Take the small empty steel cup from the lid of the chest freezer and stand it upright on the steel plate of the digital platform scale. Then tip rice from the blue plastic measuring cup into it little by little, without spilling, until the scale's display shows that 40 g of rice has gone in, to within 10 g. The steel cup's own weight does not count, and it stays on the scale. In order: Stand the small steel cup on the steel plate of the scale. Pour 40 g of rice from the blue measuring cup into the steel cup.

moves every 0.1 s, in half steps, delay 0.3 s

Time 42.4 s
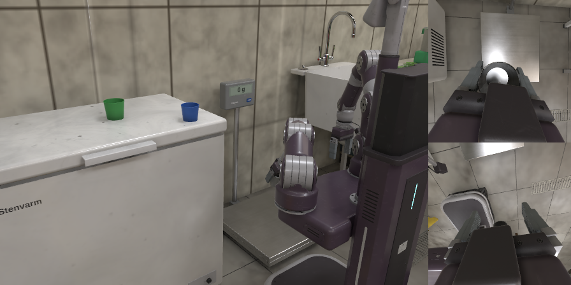C521 R642658631499600500582501557094e642548585 L575703663476583551591500543071e579610582

R499528498e501530502 L500528500e501532502
R499528498e501528502 L499528498e501530502
R500528497e500528503 L499526498e502530499
R500524497e502528499 L499522498e502528499
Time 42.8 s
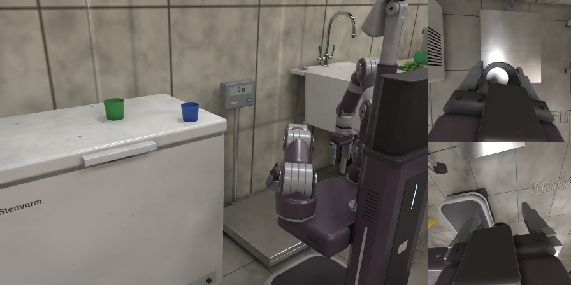C521 R642665631499600500582501557094e642554585 L576710663476583551591500542071e580616582

R499526498e500530500 L500526497e502528499
R499528498e501530502 L500530497e501530502
R500526500e501528502 L500526500e503530500
R502524499e500528500 L500524500e502528499
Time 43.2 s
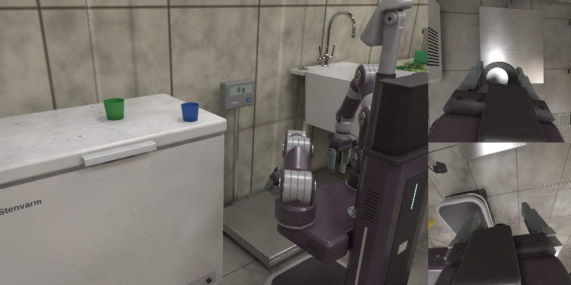C521 R642671631499600500582501557094e642560585 L575716663476583551591500542071e579623581

R500524497e502528499 L499524498e502526499
R499528498e501530502 L500526497e502528499
R499530498e500530503 L500526500e502530499
R499526498e500530500 L499526498e502530499
